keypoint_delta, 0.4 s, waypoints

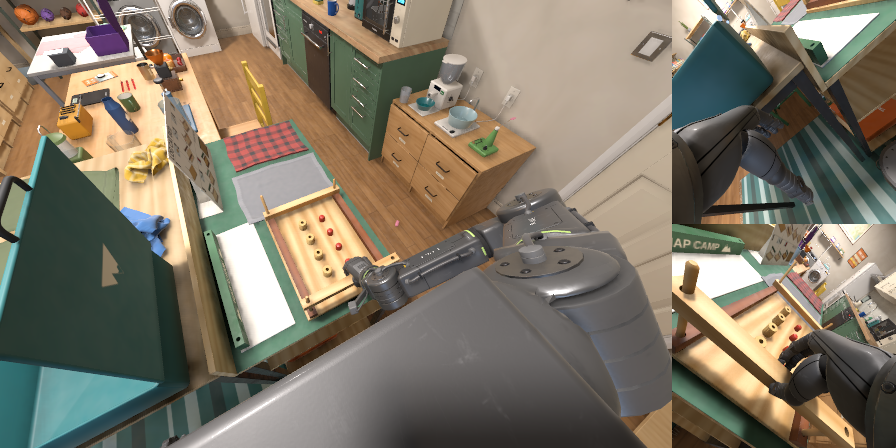R 49 658 258, 0 100 5, -49 -4 87, 20, tips 12 23 104, 20 55 105, 5 55 105, -9 36 47, -18 35 43. L -325 714 -142, 0 100 0, 47 0 -88, 81, tips 13 10 103, 18 -89 104, 3 -90 105, -11 -90 102, -24 -88 86. Base. Camera 1606, 0 83 56, 100 0 0

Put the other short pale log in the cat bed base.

R500508500493499512508500486t500533485i498482494m499483492r500499500l500500500 L500500500500500500500500500 B500500500
